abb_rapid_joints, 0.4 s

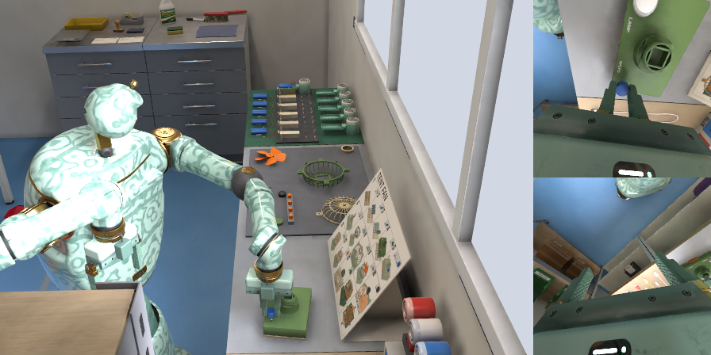R joints 147 61 -103 125 -101 123 -159, 379 -260 277, 0 0 -100, 0 100 0, 110. L joints 98 0 -85 54 118 -111 22, 607 1 74, 1 1 -100, 92 38 1, 21. Torso joints 229. Base. Camera 1203 -938 1113, -46 73 -50, 86 52 -3
T_ROB_R: MoveAbsJ [147.0,61.0,-103.4,124.5,-101.0,123.3,-159.1], vmax, fine, tool0;
T_ROB_R: g_MoveTo 110.0;
T_ROB_L: MoveAbsJ [97.6,0.2,-84.7,54.1,118.2,-111.4,22.4], vmax, fine, tool0;
T_ROB_L: g_MoveTo 20.7;
Set_torso [229.5];
Set_base [0.0,0.0,0.0];

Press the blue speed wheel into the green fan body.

T_ROB_L: MoveAbsJ [96.5,0.0,-84.8,53.6,116.8,-110.2,21.6], vmax, fine, tool0;
T_ROB_L: g_MoveTo 0.0;
Set_base [0.0,0.1,0.0];
